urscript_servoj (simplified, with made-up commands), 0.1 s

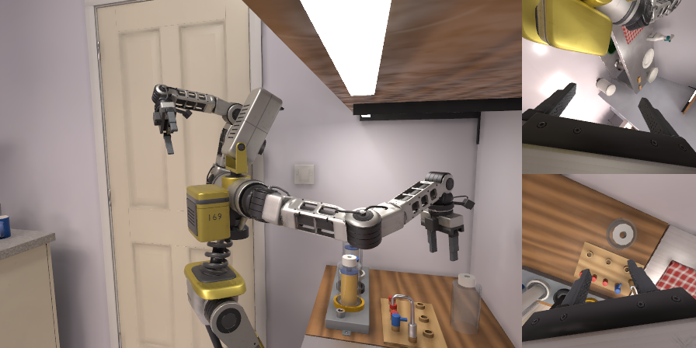R joints 75 63 -54 73 -105 102 12, 500 -476 223, 14 -1 -99, -12 -99 0, 64. L joints 165 -8 -3 95 131 -97 -8, -171 34 558, 2 -64 -76, -1 -76 64, 110. Torso joints 410. Base. Camera -388 -1147 586, 41 90 -12, 91 -42 -2
right: servoj([1.3163, 1.0970, -0.9409, 1.2710, -1.8377, 1.7803, 0.2041])
right: rq_move(108)
left: servoj([2.8834, -0.1368, -0.0494, 1.6654, 2.2886, -1.6894, -0.1433])
left: rq_move(0)
set_torso([0.410])
set_base([0.000, 0.000, 0.0000])

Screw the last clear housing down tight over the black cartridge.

right: servoj([1.3677, 0.9909, -0.9662, 0.9786, -1.8892, 1.6939, -0.1682])
set_base([0.000, 0.000, 0.0002])
